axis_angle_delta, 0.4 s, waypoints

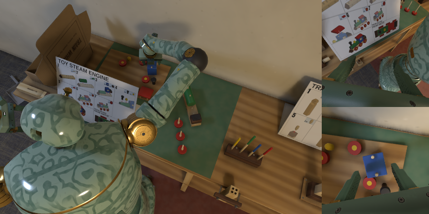R 520 -453 101, 23 -10 -97, -40 -91 -1, 68. L 369 143 218, -5 -71 -70, -100 7 0, 84. Base. Camera -233 -185 1131, 42 -18 -89, -41 -91 -1

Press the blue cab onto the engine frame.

right position: 1.4 -0.6 -6.4; rotation: 0.96 -0.26 0.04 0.4
left position: 0.0 0.0 0.0
base: 0.0 0.0 0.0
